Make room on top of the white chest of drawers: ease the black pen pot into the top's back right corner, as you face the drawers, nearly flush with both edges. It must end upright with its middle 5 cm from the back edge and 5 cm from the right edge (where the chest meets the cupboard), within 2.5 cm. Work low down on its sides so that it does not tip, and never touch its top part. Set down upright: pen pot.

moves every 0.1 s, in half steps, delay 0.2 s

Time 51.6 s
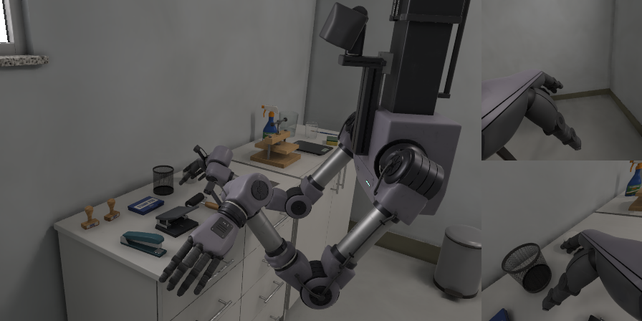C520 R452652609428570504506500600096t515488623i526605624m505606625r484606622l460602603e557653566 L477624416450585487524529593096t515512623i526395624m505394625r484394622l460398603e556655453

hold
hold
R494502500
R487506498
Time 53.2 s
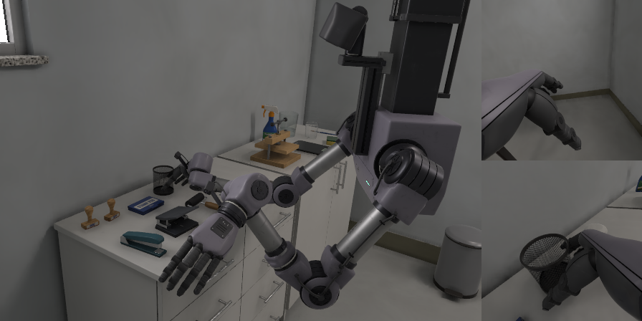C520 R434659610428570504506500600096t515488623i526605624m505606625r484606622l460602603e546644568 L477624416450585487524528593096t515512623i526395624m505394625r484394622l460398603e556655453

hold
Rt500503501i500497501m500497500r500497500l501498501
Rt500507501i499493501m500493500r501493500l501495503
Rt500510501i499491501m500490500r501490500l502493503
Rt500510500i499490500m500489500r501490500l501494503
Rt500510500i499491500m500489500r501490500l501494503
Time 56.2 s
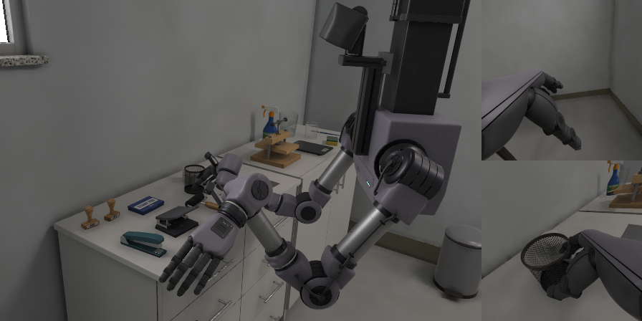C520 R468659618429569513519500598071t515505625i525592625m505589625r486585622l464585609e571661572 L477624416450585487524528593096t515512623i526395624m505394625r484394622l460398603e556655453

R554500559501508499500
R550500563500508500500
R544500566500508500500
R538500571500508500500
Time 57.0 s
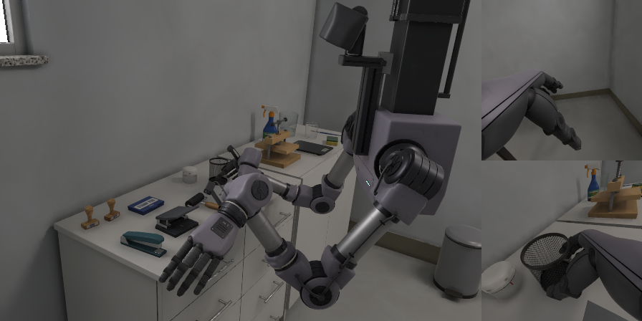C520 R488659645431569521530501596071t515505625i525592625m505589625r486585622l464585609e588660601 L477624416450585487524528593096t515512623i526395624m505394625r484394622l460398603e556655453

R510500579500508500500
R506500581500508500500
R501500579500508500500
R497500578500508500500
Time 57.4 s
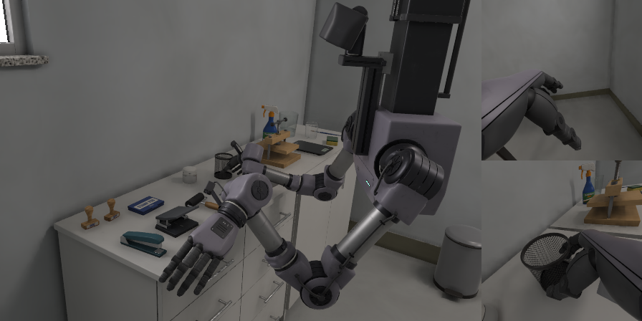C520 R492659662432569525535500594071t516505625i525592625m505589625r486585622l464585609e591653615 L477624416450585487524528593096t515512623i526395624m505394625r484394622l460398603e556655453

R493500579500508500500
R487500576500508500500
R483500577500508500500
R480500577501506499500
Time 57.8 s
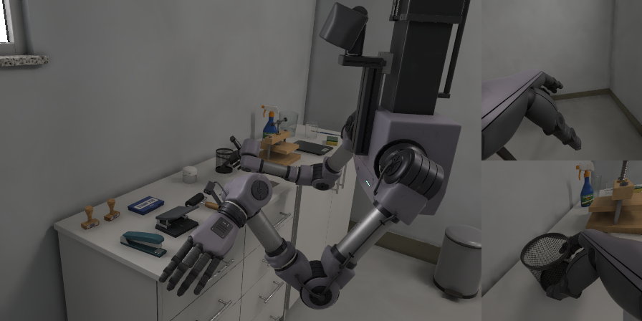C520 R491659680434569529540501592071t515505625i525591625m505589625r486585622l464585609e588646622 L477624416450585487524528593096t515512623i526395624m505394625r484394622l460398603e556655453

R480500572501506499500
R479500562501506501500
R479500553501506501500
R481500543500504500500
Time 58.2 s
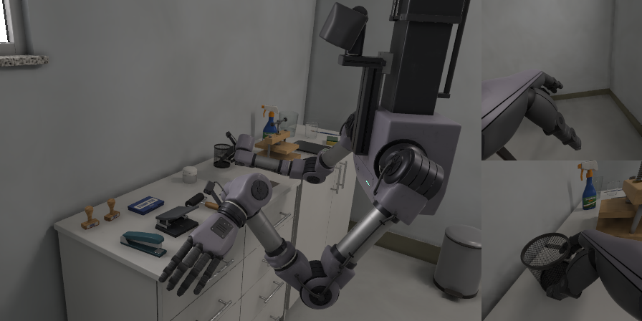C520 R487659696436570532544500590071t515505625i525591625m505589625r486585622l464585609e578641624 L477624416450585487524528593096t515512623i526395624m505394625r484394622l460398603e556655453

R482500536500504500500
R485500528
R490500521
R494500514
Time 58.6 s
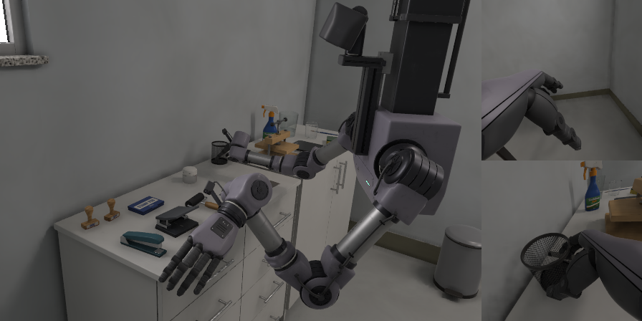C520 R483659706436569534547501588071t515505625i525591625m505589625r486585622l464585609e570637623 L477624416450585487524529593096t515512623i526395624m505394625r484394622l460398603e556655453

R496500507500502500500
R499500501
hold
hold
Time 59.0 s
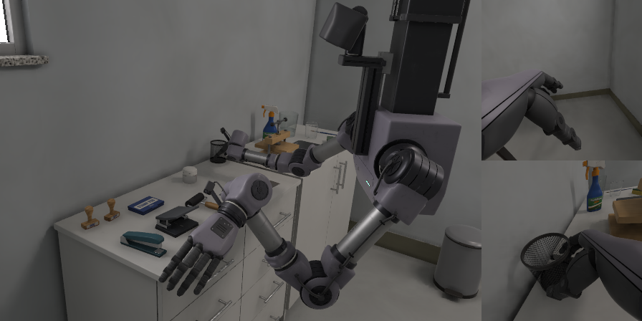C520 R482659708437570534548500588071t515505625i525592625m505589625r486585622l464585609e567636623 L477624416450585487524528593096t515512623i526395624m505394625r484394622l460398603e556655453

Rt500509500i500494501m500498500
R501500499t500503500i500498500m500499500
Rt500499500i500501500m500501500
R504500499r500501500l500501500
R504500499t500499500i500501500m500501500r500502500l500502500
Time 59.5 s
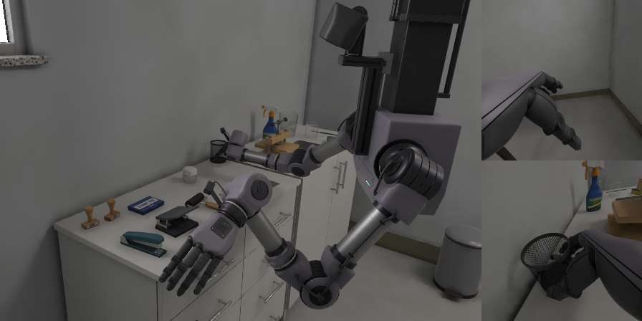C520 R482659708437569534548500588072t515504624i525592625m505590625r486585622l464585609e567636623 L477624416450585487524528593096t515512623i526395624m505394625r484394622l460398603e556655453

R506500497t500499500i500501500m500501500
R510498496t500497500i500503500m500503500r500504500
R516494493t500493500i501506500m500507500r499509500l499504499
R526488486t500491500i501508500m500510500r499514500l498509497
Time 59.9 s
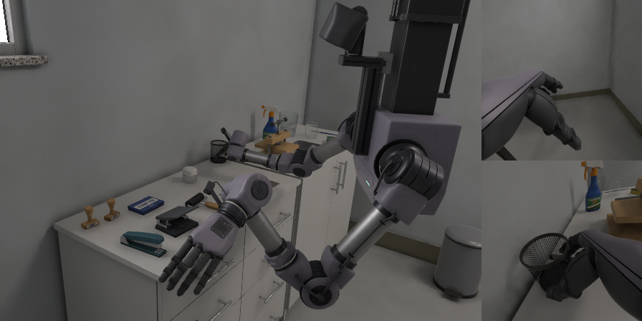C520 R484659707437569534548500588076t515502624i525594625m505591625r486588622l464587609e570637624 L477624416450585487524528593096t515512623i526395624m505394625r484394622l460398603e556655453

R536482479t500490499i501508500m500511500r499513500l498511496
R543468473t500492498i501506499m500509499r499509500l498510496
R546456464500500500500t500495499m500505500r499506500l498507497
R540444458
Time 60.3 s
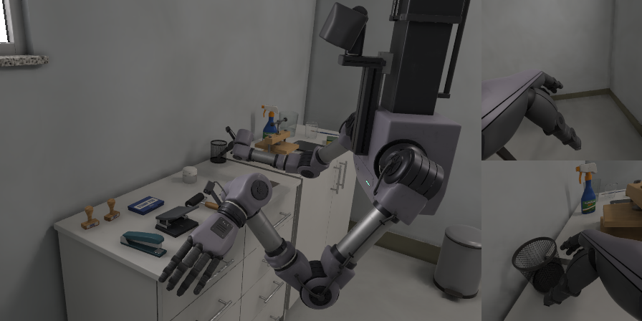C520 R491654703437569535548500588096t515491624i526604625m505604625r484603622l461598605e581638628 L477624416450585487524528593096t515512623i526395624m505394625r484394622l460398603e556655453

R536438457m500501500
R532438458
R532436458
R529442461
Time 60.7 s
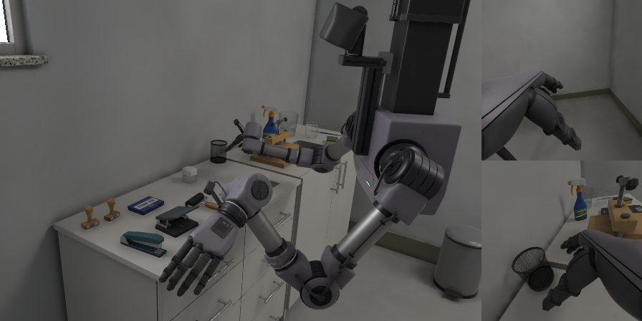C520 R499642694437569535548500588096t515488623i526606624m505606625r484607622l460602603e594633636 L477624416450585487524528593096t515512623i526395624m505394625r484394622l460398603e556655453

R525452468
R517466478
R510478485
R504488493
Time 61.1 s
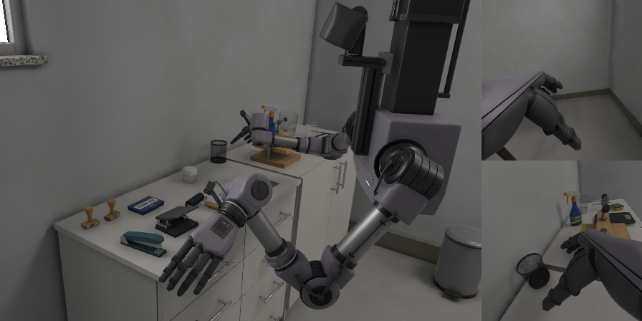C520 R504631687437569535548500588096t515488623i526606624m505606625r484607622l460602603e601621645 L477624416450585487524528593096t515512623i526395624m505394625r484394622l460398603e556655453

hold
hold
hold
hold
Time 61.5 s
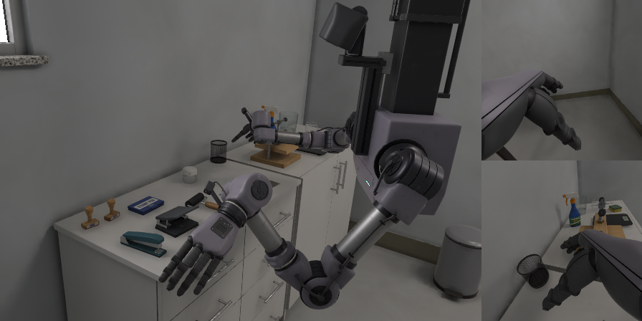C520 R505630686437569534548500588096t515488623i526606624m505606625r484607622l460602603e602618646 L477624416450585487524528593096t515512623i526395624m505394625r484394622l460398603e556655453

R500500500
hold
hold
hold
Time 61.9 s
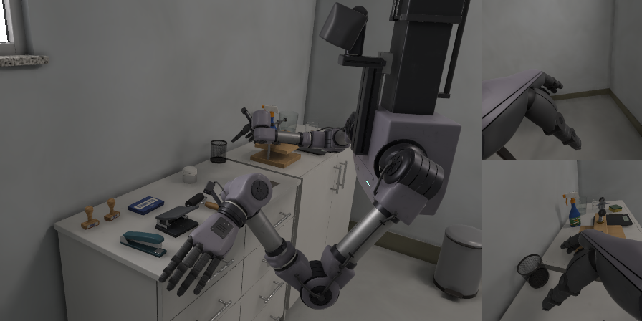C520 R505630686437569534548500588096t515488623i526606624m505606625r484607622l460602603e603618646 L477624416450585487524528593096t515512623i526395624m505394625r484394622l460398603e556655453

hold
hold
hold
hold
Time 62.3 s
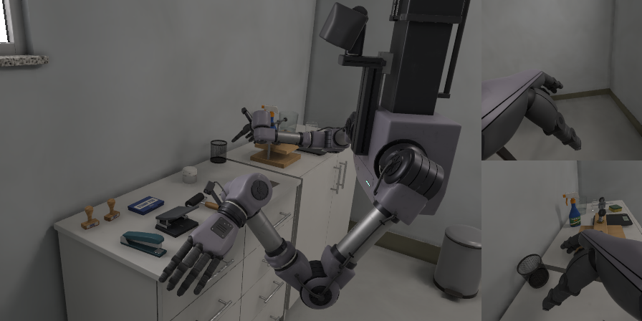C520 R505630686437569534548500588096t515488623i526606624m505606625r484607622l460602603e603618646 L477624416450585487524528593096t515512623i526395624m505394625r484394622l460398603e556655453

done
